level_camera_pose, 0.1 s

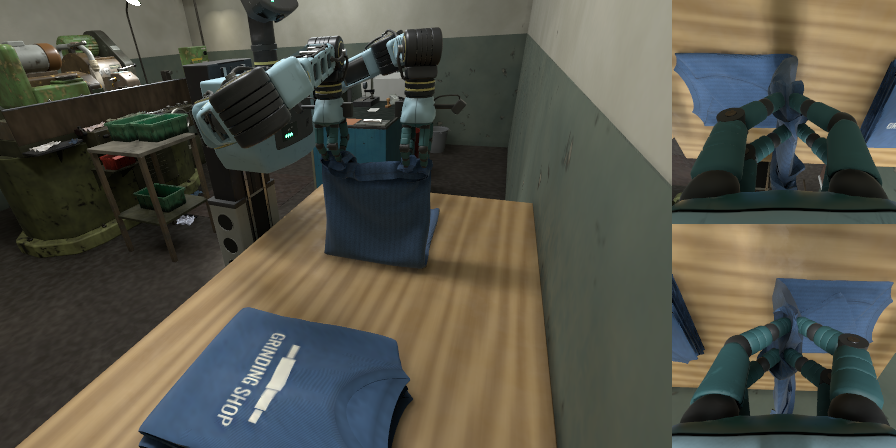R -23 260 828, 0 100 0, 35 0 94, 0, tips 18 1 129, 19 17 130, -19 6 127, -19 -10 127. L 162 257 759, 0 100 0, -35 0 -94, 1, tips 18 11 131, 19 -6 131, -19 2 127, -19 20 129. Base. Camera 536, -3 47 88, 100 6 0
R494565457500600500535500594000t500500500i500500500m500500500r500500500 L540564440500600500465500406001t500500500i500500500m500500500r500500500 B500500500

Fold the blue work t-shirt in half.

R492565454500600500535500594000t500518489i500471485m500479486r500522487 L538564436500600500465500406000t500478488i500531478m500521485r500476489 B500509502
